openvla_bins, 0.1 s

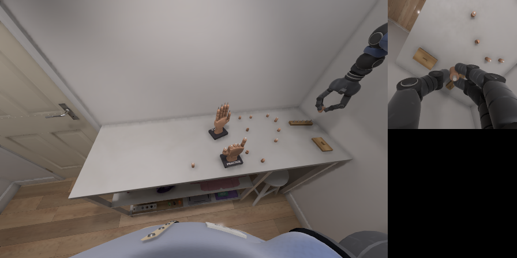R 771 -128 762, 1 66 75, -64 -57 51, 6, tips 0 -15 177, 15 14 179, -15 13 178. Base. Camera 1607, -1 -67 -75

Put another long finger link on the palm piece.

110 126 116 128 128 129 0 128 128 128 128 128 128 128 128 128 128 128 128
